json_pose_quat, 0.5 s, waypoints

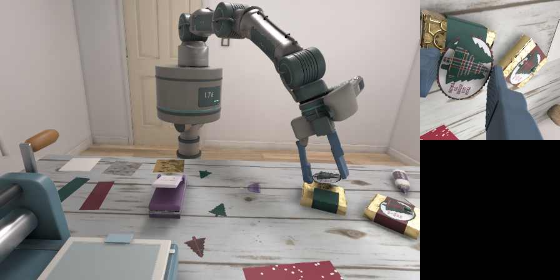R 856 -275 77, 47 8 -88, 80 38 47, 58. Camera 996 -832 322, -66 67 -34, 70 71 3
{"arm": {"position": [0.856, -0.275, 0.077], "rotation": [0.182, 0.529, 0.811, 0.168], "gripper": 0.058}}

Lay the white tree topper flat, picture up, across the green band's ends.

{"arm": {"position": [0.857, -0.276, 0.067], "rotation": [0.185, 0.530, 0.810, 0.169], "gripper": 0.056}}
